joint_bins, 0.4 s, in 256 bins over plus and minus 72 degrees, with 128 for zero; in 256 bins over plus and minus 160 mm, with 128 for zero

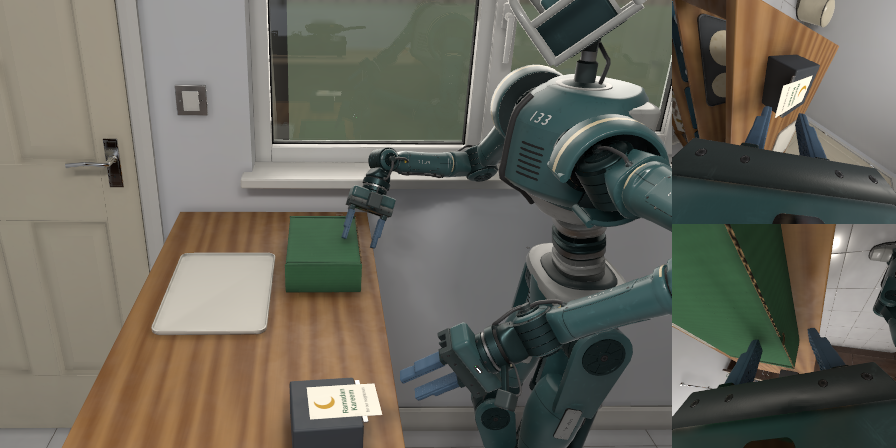R joints 7 45 -15 112 -112 71 108, 428 -218 77, 29 53 -80, -94 -1 -35, 65. L joints 55 103 -102 130 -31 -22 30, 368 388 122, 81 -13 -57, 58 8 81, 35. Torso joints 498. Base. Camera 507 1181 765, -1 -91 -42, -100 1 1

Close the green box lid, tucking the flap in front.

128 128 128 127 128 127 127 150 128 128 128 128 128 128 128 81 128 128 128 128
